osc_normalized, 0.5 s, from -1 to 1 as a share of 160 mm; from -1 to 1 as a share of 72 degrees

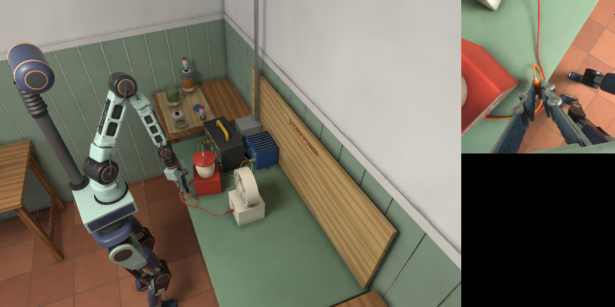R 352 -45 893, 13 -20 -97, -83 -56 0, 13. Base. Camera 40 -1100 2149, 35 64 -69, 85 -53 -5

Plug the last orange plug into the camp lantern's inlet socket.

[0.112, 0.447, -0.115, -0.002, 0.003, 0.264, 1.00, 0.000, 0.000, 0.000]
